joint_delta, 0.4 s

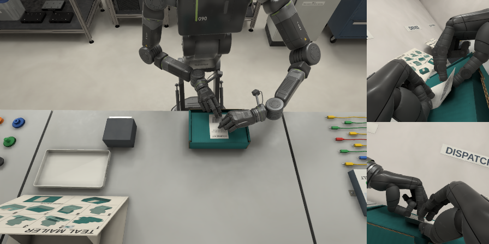R joints -8 14 -47 110 88 37 -71, 389 4 947, 81 34 -48, 54 -13 83, 6, tips 13 33 125, 24 53 125, 6 55 125, -10 43 56, -22 41 51. L joints 39 36 -60 87 130 -38 -85, 442 12 933, 12 -65 -76, -13 74 -66, 0, tips 21 -45 81, 17 -49 125, 6 -43 75, -10 -40 66, -22 -39 60. Torso joints 386. Base. Camera 887 -168 1740, -51 2 -86, 7 100 -2

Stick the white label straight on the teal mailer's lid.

R486503495515496504493508t502497499i500506500m500504500r500497508l501498506 L498491495481494498493500i502509497m500500500r500500500l500500501 B500500500
